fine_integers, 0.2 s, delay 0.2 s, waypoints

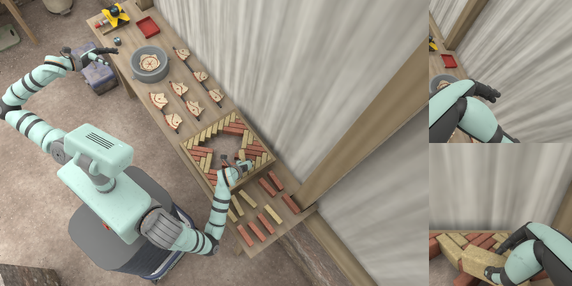R 508 -241 929, 42 44 -79, 72 -69 0, 11, tips 13 23 104, 13 55 105, 6 38 52. L 378 332 1322, 56 -82 -10, -74 -55 38, 81, tips 13 10 103, 18 -89 104, 3 -89 105. Base. Camera 20 -487 2343, 30 26 -92, 65 -76 0
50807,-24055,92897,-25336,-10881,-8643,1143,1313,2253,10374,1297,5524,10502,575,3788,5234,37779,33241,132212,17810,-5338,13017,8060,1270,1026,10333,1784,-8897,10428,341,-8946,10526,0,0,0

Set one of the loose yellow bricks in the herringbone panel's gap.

52752,-19431,92912,-26454,-9042,-8988,0,1433,2952,10193,1381,4832,10341,575,3740,5295,37706,33211,132237,17779,-5330,13051,8060,1269,1025,10334,1784,-8896,10429,341,-8945,10527,15,29,2
